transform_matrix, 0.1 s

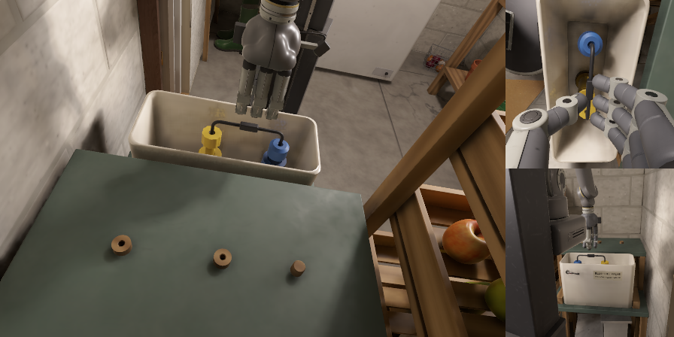R 471 45 978, 5 1 -100, 95 29 6, 6, tips 0 -15 175, 30 12 178, 0 14 178, -30 12 178. Camera 980 145 1392, -64 -9 -76, -34 92 17
matrix: -0.292 0.955 0.054 0.471 0.956 0.291 0.014 0.045 -0.002 0.056 -0.998 0.978; gripper: 0.006; thumb: 0.000 -0.015 0.175; index: 0.030 0.012 0.178; middle: 0.000 0.014 0.178; ring: -0.030 0.012 0.178

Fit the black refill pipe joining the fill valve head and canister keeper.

matrix: -0.291 0.955 0.049 0.461 0.957 0.291 0.012 0.056 -0.003 0.051 -0.999 1.019; gripper: 0.058; thumb: 0.000 -0.042 0.175; index: 0.030 0.040 0.178; middle: 0.000 0.039 0.179; ring: -0.030 0.040 0.178
